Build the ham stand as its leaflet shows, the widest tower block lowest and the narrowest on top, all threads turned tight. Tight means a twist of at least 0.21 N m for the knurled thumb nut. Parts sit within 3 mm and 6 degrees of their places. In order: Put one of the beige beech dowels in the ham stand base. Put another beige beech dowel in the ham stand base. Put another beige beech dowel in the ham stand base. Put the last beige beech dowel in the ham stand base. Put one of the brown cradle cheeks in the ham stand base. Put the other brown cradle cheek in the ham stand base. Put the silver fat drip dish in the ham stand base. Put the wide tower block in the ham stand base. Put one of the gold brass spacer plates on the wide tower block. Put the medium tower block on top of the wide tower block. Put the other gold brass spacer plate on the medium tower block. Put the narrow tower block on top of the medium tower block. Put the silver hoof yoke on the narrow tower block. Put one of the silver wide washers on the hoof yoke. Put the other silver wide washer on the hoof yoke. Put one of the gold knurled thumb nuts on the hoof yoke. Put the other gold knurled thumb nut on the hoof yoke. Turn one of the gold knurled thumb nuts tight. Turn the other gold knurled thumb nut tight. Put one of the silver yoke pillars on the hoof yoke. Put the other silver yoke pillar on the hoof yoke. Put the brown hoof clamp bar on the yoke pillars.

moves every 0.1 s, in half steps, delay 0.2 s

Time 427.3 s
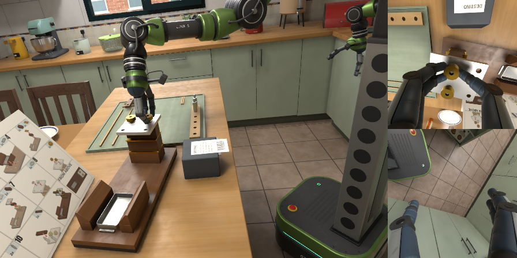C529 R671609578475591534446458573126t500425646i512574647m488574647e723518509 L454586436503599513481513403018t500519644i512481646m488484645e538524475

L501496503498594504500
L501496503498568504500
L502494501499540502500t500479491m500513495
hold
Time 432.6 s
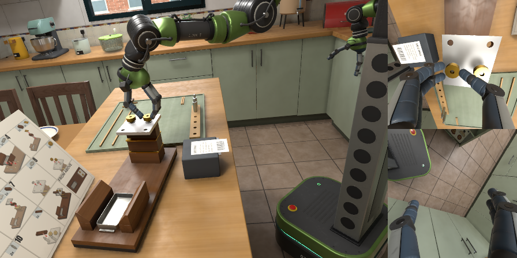C529 R671609579475591534446458573126t500425646i512574647m488574647e723518509 L454584437513599499402513516025t500521644i512478646m488480646e542527470

L500502500499460502500
L502500501m500501500
Lt500500501
Lt500500501
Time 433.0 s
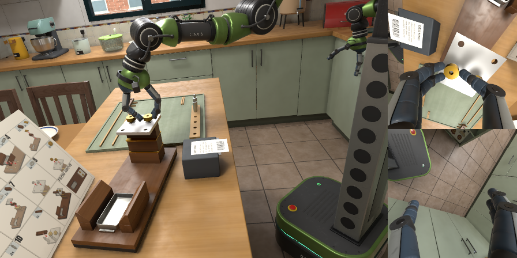C529 R671609579475591534446458573126t500425646i512574647m488574647e723518509 L454585437512599502403512481026t500521644i512478646m488479646e544529473

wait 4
L502500501
L501500503m500502499
hold
hold
hold
L502500501t500498501i500503500m500498501
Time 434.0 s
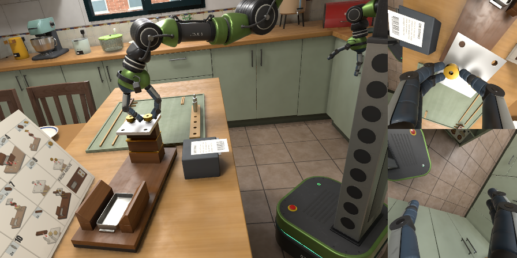C529 R671609579475591534446458573126t500425646i512574647m488574647e723518509 L454585437511599502403512479026t500522645i512478646m488480646e544529473

L502500501500502500500t500497501i500504500
L504500502500512500500t500497501
L504498502500524500500t500499500i500499500
L504498502500550500500t500492496i500506498m500507498
L503500504500576500500t500482492i500513495m500514495
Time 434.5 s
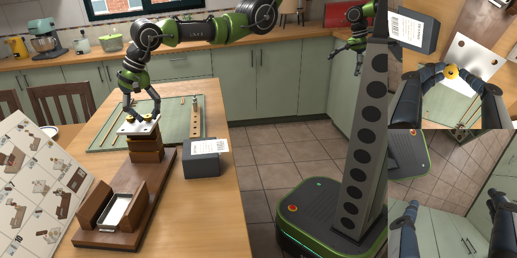C529 R671609579475591534446458573126t500425646i512574647m488574647e723518509 L453585437511599502403512480024t500520646i512479647m488478646e544529473

L504498505500602500500t500479490i500516494m500516494
L504498505500622500500t500478490i500518494m500515495
L504496505500634500500
L505496503502640501500
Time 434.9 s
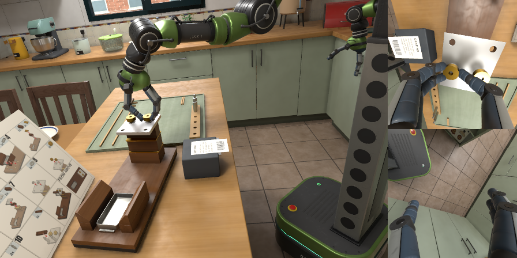C529 R671609578475591534446458573126t500425646i512574647m488574647e723518509 L454586437512599497403512520019t500518644i512481646m488482645e543528471

L505496503502642501500
L505496503502642501500
L504496502503642499500
L504496500503642499500
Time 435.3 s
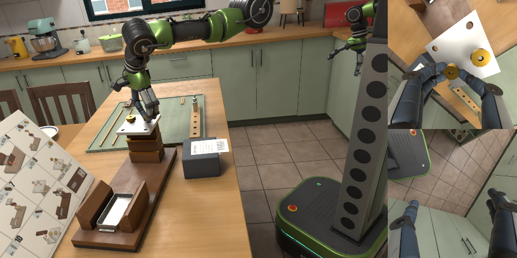C529 R671609579475591534446458573126t500425646i512574647m488574647e723518509 L454586438509599490433513573019t500518644i512481646m488483645e539523468

L504496500503642499500
L504496500503644499500
L504496500503644499500
L503496499501644498500
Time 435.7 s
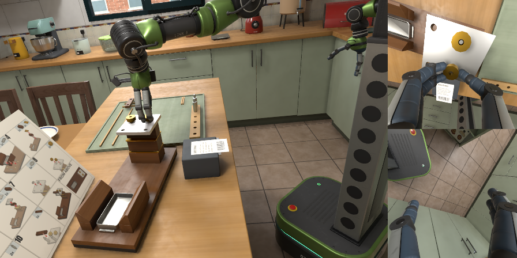C529 R671609579475591534446458573126t500425646i512574647m488574647e723518509 L455586437499599487508513599019t500518644i512481646m488483645e532515464

L503496499501642498500
L503496499501642498500
L503496499499642497500
L501496498499644497500
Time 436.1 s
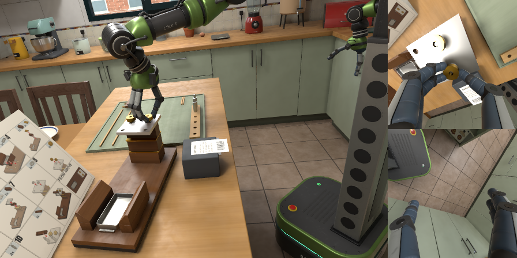C529 R671609579475591534446458573126t500425646i512574647m488574647e723518509 L455586437490599492573513567019t500518644i512481646m488483645e524505463

L500496500498644499500
L500496500498644499500
L500496500498642499500
L498496499498642499500
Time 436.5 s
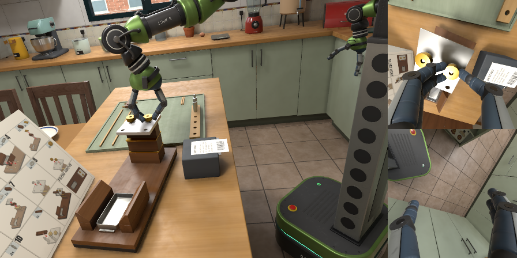C529 R671609578475591534446458573126t500425646i512574647m488574647e723518509 L455586437487599499599513509019t500518644i512481646m488483645e522503466

L497496501496642498500
L499496502496644500500
L499496502497644501500
L498496504497644501500
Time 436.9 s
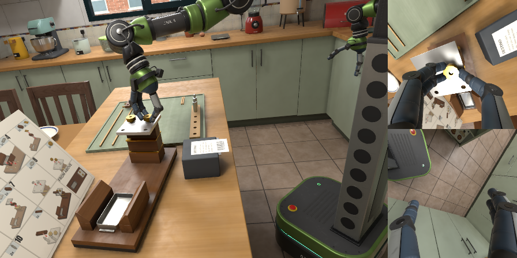C529 R671609578475591534446458573126t500425646i512574647m488574647e723518509 L455586436491599509574513434019t500518644i512481646m488483645e526512470

L498498504497644501500
L498498504497644501500
L500496504497644501500
L500496504497642501500t500480492i500518493
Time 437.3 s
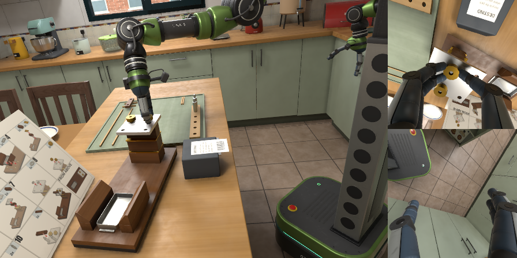C529 R671609578475591534446458573126t500425646i512574647m488574647e723518509 L454586436498599513518513403019t500518644i512481646m488483645e534521474

L500496504498632504500
L500498504498618504500
L501498503498594504500
L501498503498568504500
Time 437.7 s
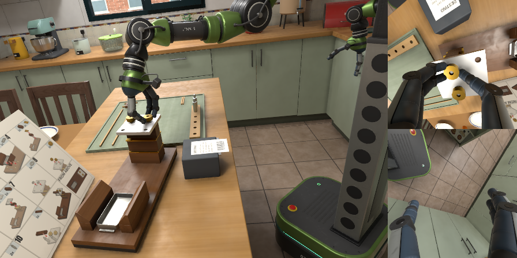C529 R671609578475591534446458573126t500425646i512574647m488574647e723518509 L454586437508599510441513420019t500519644i512482646m488483645e540527475

L501496503499540502500
hold
hold
Lt500481493i500515494m500511496
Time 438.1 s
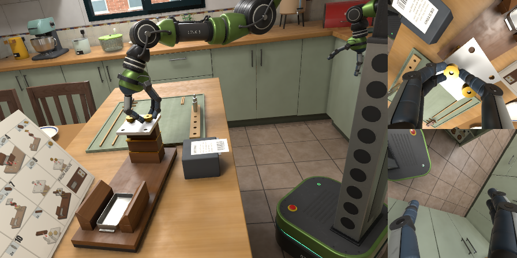C529 R671609579475591534446458573126t500425646i512574647m488574647e723518509 L454586437510599506418512444019t500519644i512482646m488483645e543529475

Lt500486495i500512495m500507497
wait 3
L504496502
hold
hold
Lt500489497i500510497m500506498
Lt500496499i500503499m500502499
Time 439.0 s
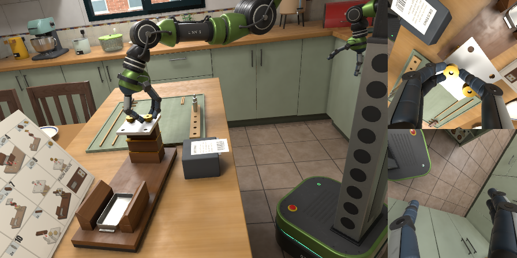C529 R671609578475591534446458573126t500425646i512574647m488574647e723518509 L454586437510599506416512447020t500519644i512481646m488483645e543529474

Lt500501500i500499500m500499500
Lt500502500i500498500m500498500
L502494501500490500500t500502500i500498500m500498500
L503494499500476500500m500498500
L503492499500450500500t500500499
L504490500500424500500
L504488500500398500500
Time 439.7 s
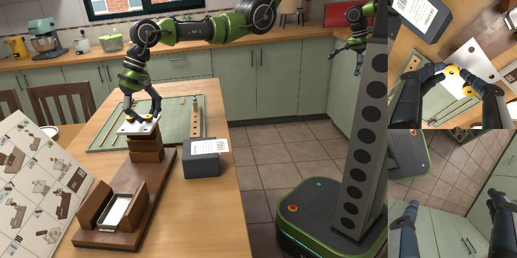C529 R671609579475591534446458573126t500425646i512574647m488574647e723518509 L454585437510599506417512445025t500522645i512479646m488480645e543529474

L505488498500380500500
L505492498499368502500
L504496500497362501500
L504496500497358501500
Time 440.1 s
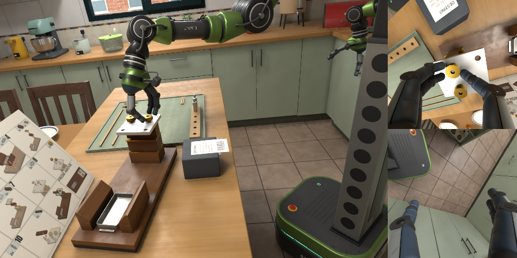C529 R671609579475591534446458573126t500425646i512574647m488574647e723518509 L454584437506599511451513414027t500523644i512478646m488479646e541527475

L504496500498358499500t500498500
L504496500498358499500
L504496502498358499500
L505496503499358497500t500498500
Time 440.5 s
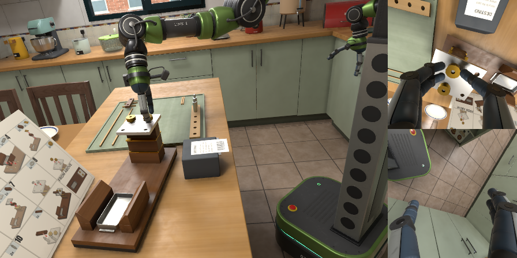C529 R671609578475591534446458573126t500425646i512574647m488574647e723518509 L455584437497599512521513403027t500523644i512478646m488479646e535522474

L505496503499358497500
L505496503501358498500
L505496503501360498500
L505496503501360498500
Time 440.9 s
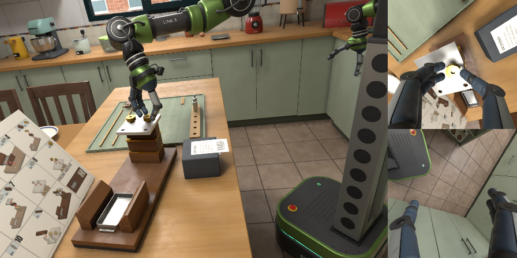C529 R671609578475591534446458573126t500425646i512574647m488574647e723518509 L454584437489599507581513443027t500523645i512478646m488479646e527513471

L504496505501360498500
L503496504501358498500t500497499
L503496504501358498500
L503496504500358500500
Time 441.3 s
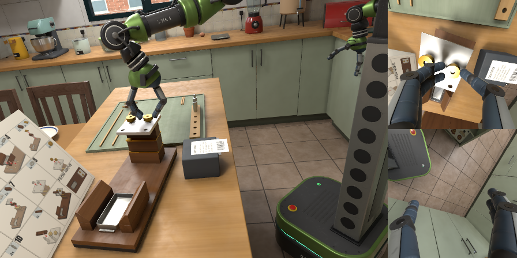C529 R671609578475591534446458573126t500425646i512574647m488574647e723518509 L454584437487599498598513512026t500522645i512478646m488479646e522504466

L503496504500358500500
L501496503502358501500t500498499
L501498503502358501500
L501498503502358501500
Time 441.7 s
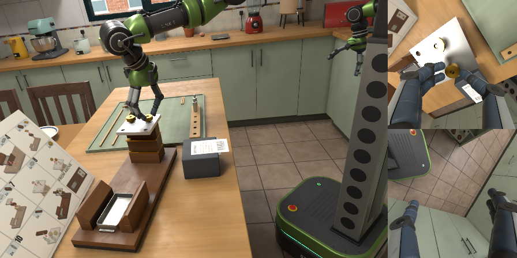C529 R671609578475591534446458573126t500425646i512574647m488574647e723518509 L454584437492599490564513575026t500522645i512478646m488479646e525506464

L501498503502358501500
L501498503502358501500t500499500
L499498502502358501500
L499498502502358501500t500500501
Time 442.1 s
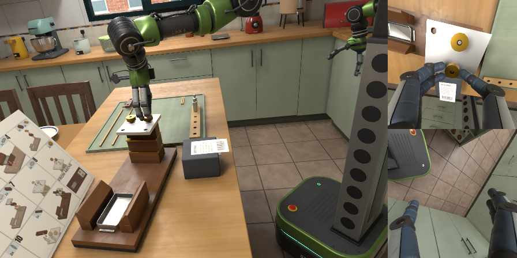C529 R671609579475591534446458573126t500425646i512574647m488574647e723518509 L454584437501599487496513599025t500521644i512478646m488479646e532515464

L500498500501358503500
L500500500501360503500
L500502500500362504500
L500506500500370504500t500500499
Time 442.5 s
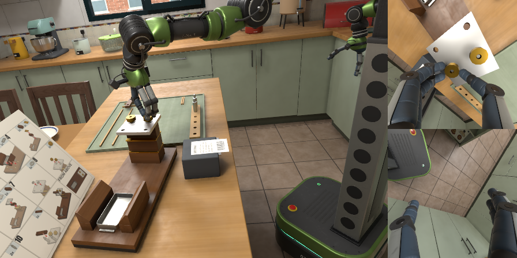C529 R671609579475591534446458573126t500425646i512574647m488574647e723518509 L454584437510599491430513570026t500522645i512478646m488479646e539523467

L500508500498382504500
L500506500499408502500
L500504500499434502500
L500502500499460502500
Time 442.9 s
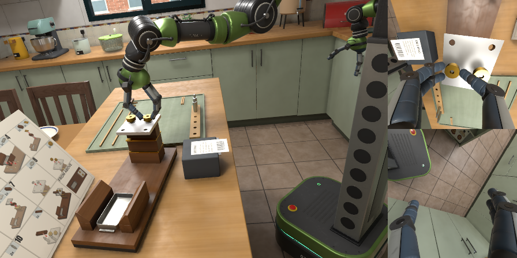C529 R671609579475591534446458573126t500425646i512574647m488574647e723518509 L454584437513599498402513516026t500522645i512478646m488479646e543528471

hold
hold
hold
hold
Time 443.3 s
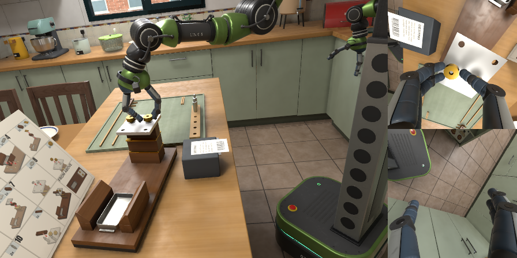C529 R671609579475591534446458573126t500425646i512574647m488574647e723518509 L454586437512599502403512481026t500522644i512478646m488479646e544529473

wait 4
L504500502
hold
hold
L502498501t500501501m500499500
Li500499500
Lt500502501m500499501
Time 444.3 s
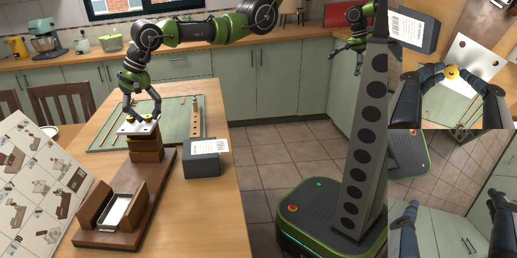C529 R671609579475591534446458573126t500425646i512574647m488574647e723518509 L454586437512599502403512479028t500523645i512478646m488478646e544529473

Lm500499501
Lt500496501i500504501m500503501
Lt500496500i500504500m500504500
Lt500495500i500505500m500505500
Lt500499500i500505500m500505500
L502498501500506500500t500498500i500501500m500501500
L502498501500516500500t500490496i500507497m500507497
L501498503500534500500t500480491i500514494m500514494
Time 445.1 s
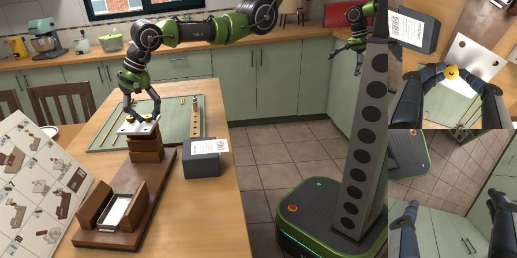C529 R671609579475591534446458573126t500425646i512574647m488574647e723518509 L454586437512599502403512479023t500521646i512481647m488480647e544529473

L501498503500558500500t500475488i500518492m500519492
L503496504500580500500i500517493m500518493
L503496504502596501500
L503496504502604501500t500478490i500517493
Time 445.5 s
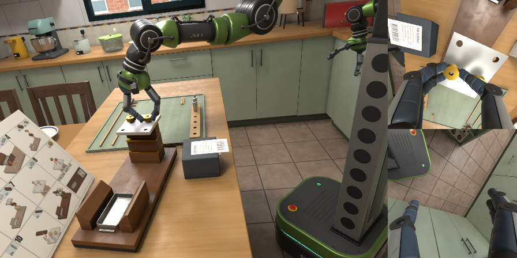C529 R671609579475591534446458573126t500425646i512574647m488574647e723518509 L454586437512599501401512489019t500519645i512482646m488482646e544528472

L503496504502608501500
L504496505502610501500
L503496504502610501500
L504496505502610501500
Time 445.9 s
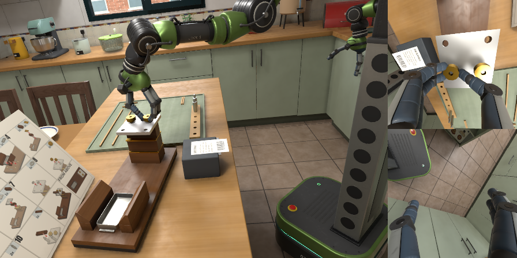C529 R671609578475591534446458573126t500425646i512574647m488574647e723518509 L454586437511599495410513542019t500518644i512483646m488482646e542526470

L504496502502610501500
L504496502502610501500
L504496502502608501500
L504496502500608500500
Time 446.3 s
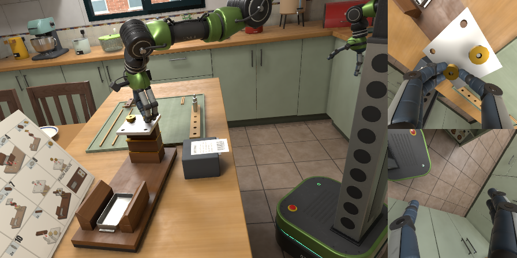C529 R671609578475591534446458573126t500425646i512574647m488574647e723518509 L454586437507599489448513584019t500518644i512483646m488482646e537521466

L504494502500608500500
L504494502500610500500
L504496500500610500500
L504496500500610500500
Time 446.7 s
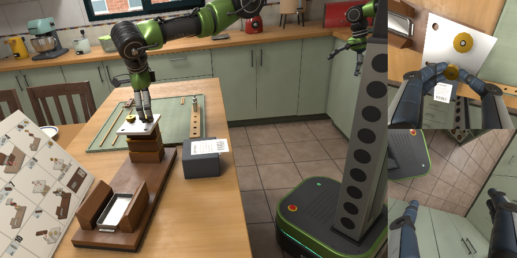C529 R671609579475591534446458573126t500425646i512574647m488574647e723518509 L454586437501599488495512599019t500518644i512483646m488482646e531514464

L503494499500610500500
L503494499501608498500
L503494499499606497500
L503494499498592499500
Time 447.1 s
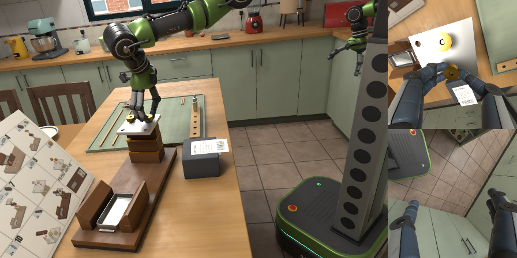C529 R671609579475591534446458573126t500425646i512574647m488574647e723518509 L455586437493599490555512583019t500518644i512483646m488482646e525507463

L502494501498574499500
L502494501498550499500
hold
hold
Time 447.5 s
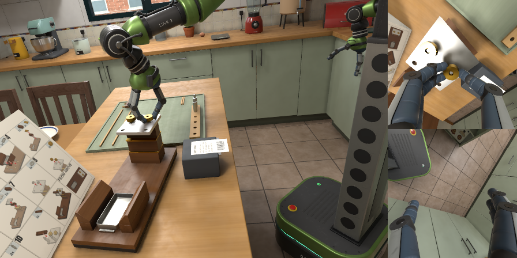C529 R671609578475591534446458573126t500425646i512574647m488574647e723518509 L455586437489599495588512546019t500518644i512483646m488482646e521501464

hold
hold
hold
L501496503499516502500
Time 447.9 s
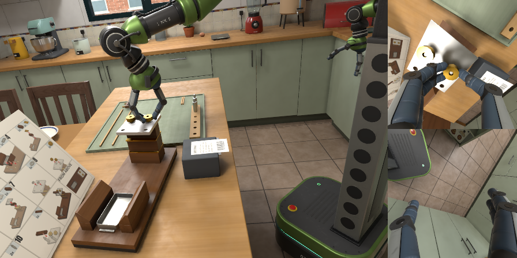C529 R671609578475591534446458573126t500425646i512574647m488574647e723518509 L455586437489599496593511536019t500518644i512483646m488482646e520500464

L502496501499532502500
L502496501499548502500
L502494501499552502500
L502494501497542501500
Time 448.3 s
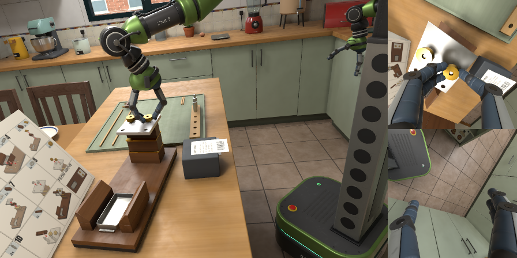C529 R671609578475591534446458573126t500425646i512574647m488574647e723518509 L455586437489599497595511527019t500518644i512483646m488482646e520500464

Lm500519492
hold
hold
hold
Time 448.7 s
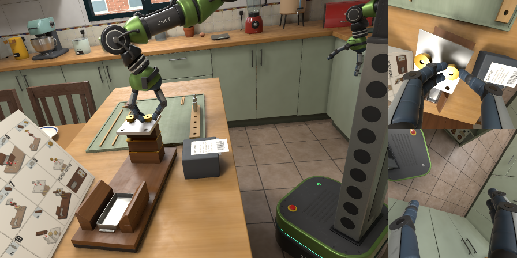C529 R671609578475591534446458573126t500425646i512574647m488574647e723518509 L455586437488599500599512508019t500518644i512483646m488482646e521503466

hold
L501494503499518502500
L502496501499532502500
L500496500499548502500
L500494500499552502500
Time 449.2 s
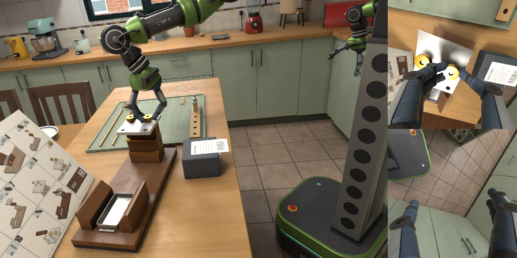C529 R671609578475591534446458573126t500425646i512574647m488574647e723518509 L455586437488599500599512506019t500518644i512483646m488482646e522503466

L500494500497542501500
hold
L500494500497514501500
hold
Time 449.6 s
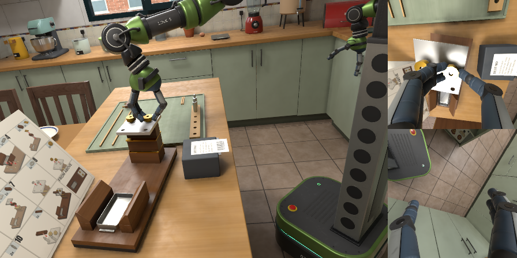C529 R671609578475591534446458573126t500425646i512574647m488574647e723518509 L455586437488599503598512485019t500518644i512483646m488482646e523506468

hold
hold
L500494500500518500500
L500494500500532500500
